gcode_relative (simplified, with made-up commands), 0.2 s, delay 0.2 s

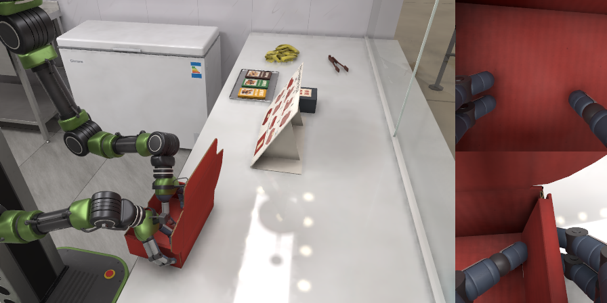R 606 -113 834, 62 -19 -76, -13 -98 14, 10, tips 0 -10 140, 12 18 144, -12 16 144. L 568 54 822, 28 0 -96, -11 -99 -4, 66, tips 0 43 146, 12 -41 146, -12 -39 146. Base. Camera 905 -691 1661, -18 78 -60, 98 22 -1

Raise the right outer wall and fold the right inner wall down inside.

T1 G91 G1 X-0.1 Y-0.8 Z-0.4 A0.4 B-0.4 C-1.0 S0.0
T1 M100 (thumb) 0.0 0.1 0.9
T1 M100 (index) 0.0 -1.8 -0.2
T1 M100 (middle) 0.0 -1.7 -0.3
T2 G91 G1 X0.0 Y0.0 Z0.0 A0.0 B0.0 C0.0 S66.4
T2 M100 (thumb) 0.0 -1.2 -0.5
T2 M100 (middle) 0.0 -1.0 0.8
